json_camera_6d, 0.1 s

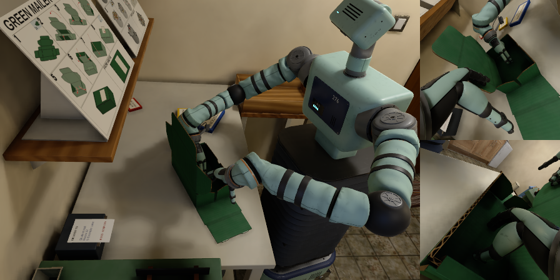R -44 116 1128, -8 77 63, 37 61 -70, 54, tips 13 6 105, 18 72 106, 4 72 105. L 35 155 864, -8 77 64, 66 52 -54, 81, tips 13 11 103, 17 -89 104, 3 -91 105. Base. Camera 824, 8 -77 -64
{"right": {"position": [-0.044, 0.116, 1.128], "rotation": [0.925, -0.175, 0.336, 0.370, 0.611, -0.700], "gripper": 0.054, "thumb": [0.013, 0.006, 0.105], "index": [0.018, 0.072, 0.106], "middle": [0.004, 0.072, 0.105]}, "left": {"position": [0.035, 0.155, 0.864], "rotation": [0.744, -0.379, 0.551, 0.664, 0.516, -0.541], "gripper": 0.081, "thumb": [0.013, 0.011, 0.103], "index": [0.017, -0.089, 0.104], "middle": [0.003, -0.091, 0.105]}, "base": [0.000, 0.000, 0.000]}

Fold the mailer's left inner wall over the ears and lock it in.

{"right": {"position": [-0.045, 0.124, 1.136], "rotation": [0.926, -0.181, 0.331, 0.369, 0.614, -0.698], "gripper": 0.039, "thumb": [0.013, 0.013, 0.105], "index": [0.018, 0.068, 0.106], "middle": [0.004, 0.070, 0.105]}, "left": {"position": [0.014, 0.169, 0.845], "rotation": [0.743, -0.379, 0.552, 0.665, 0.515, -0.542], "gripper": 0.081, "thumb": [0.014, 0.012, 0.103], "index": [0.018, -0.090, 0.104], "middle": [0.003, -0.091, 0.105]}, "base": [0.000, 0.000, 0.000]}
